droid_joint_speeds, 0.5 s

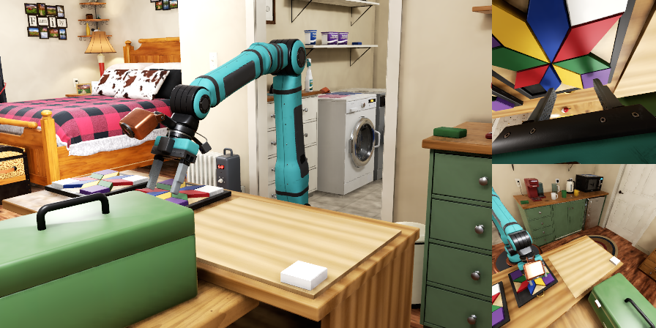R joints -18 0 105 -4 45 8, 729 206 939, 48 11 -87, -21 98 0, 71. Camera 1343 1218 1250, -64 -74 -22, -75 66 -2

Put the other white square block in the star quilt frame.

[-0.27, 0.15, -0.26, -0.16, 0.14, 0.33, 0.36]
